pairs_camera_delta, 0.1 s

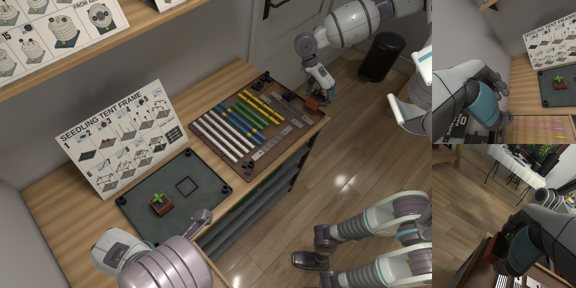R 445 -207 1224, 1 56 83, 69 59 -41, 54, tips 21 20 153, 34 95 155, 9 95 155. L -151 230 535, 1 56 83, 92 32 -23, 36, tips 21 -30 153, 34 -86 155, 9 -86 154. Base. Camera 1003, -1 -57 -82

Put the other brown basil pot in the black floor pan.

R: position x=-27 y=+3 z=-28 rotation rx=-0.1 ry=+0.1 rz=+0.0 grip=-15 thumb thumb_x=+1 thumb_y=+12 thumb_z=-1 index index_x=+0 index_y=-6 index_z=+0 middle middle_x=+0 middle_y=-6 middle_z=-1 | L: position x=-1 y=+0 z=-1 rotation rx=+0.0 ry=-0.1 rz=+0.0 grip=-1 thumb thumb_x=+0 thumb_y=+0 thumb_z=+0 index index_x=+0 index_y=+0 index_z=-1 middle middle_x=+0 middle_y=+0 middle_z=+0 | base forward=+0 left=+0 turn_left=+0.0
